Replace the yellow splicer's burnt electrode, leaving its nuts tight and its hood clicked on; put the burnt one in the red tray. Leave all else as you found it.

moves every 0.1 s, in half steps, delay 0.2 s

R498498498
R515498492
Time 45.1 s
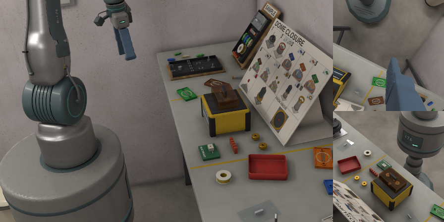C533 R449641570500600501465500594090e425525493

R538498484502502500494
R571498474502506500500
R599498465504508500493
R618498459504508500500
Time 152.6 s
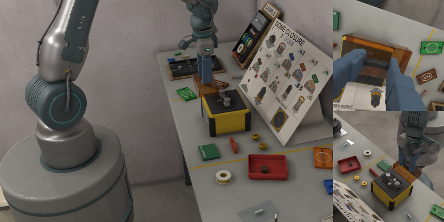C533 R520659549498600510487490599038e461537499

R517538494
R504526498
hold
hold
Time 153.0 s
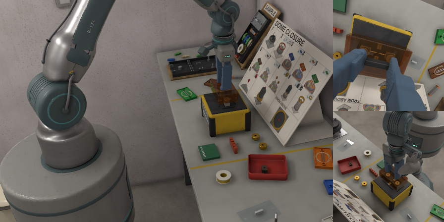C533 R533666546498600509486490599038e470543500

R498498498
hold
hold
R498502498
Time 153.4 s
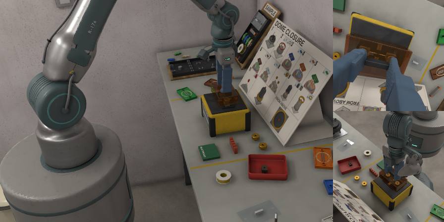C533 R532667546498600509486490599038e470543500

R498506498500502500500
R498510498
R498510498
R498512498
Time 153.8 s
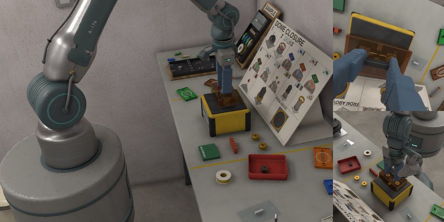C533 R532668545498600510487490599038e471543500

R498512498
R498512498
R498516498
R498520498
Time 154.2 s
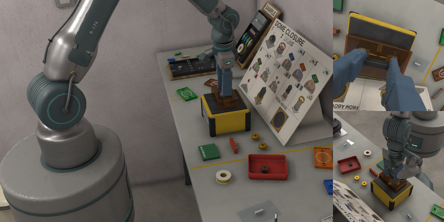C533 R532670545499600510487490599038e472544501

R498522498
R498522498502500500500
hold
hold
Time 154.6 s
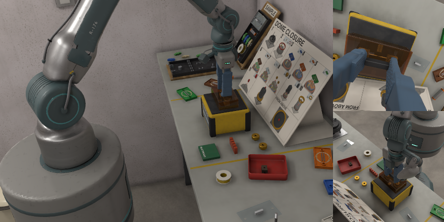C533 R533671545499600509487491599038e472545502

R498508498
R498496498
R498494498
hold
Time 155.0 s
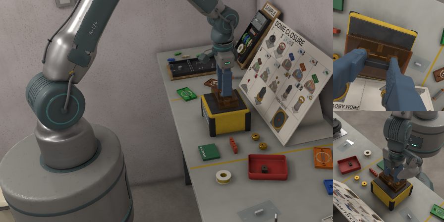C533 R533671545499600508487492599038e472545502

R498492498
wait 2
R498494498
R498496498504500500510
R498498498504500500505
hold
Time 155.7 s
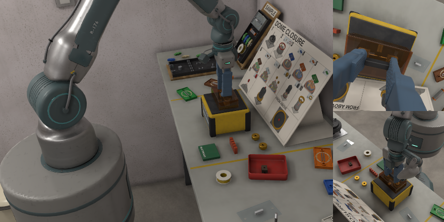C533 R533671545499600508487492599038e472544501

hold
R498498498
R498492498
R498484500
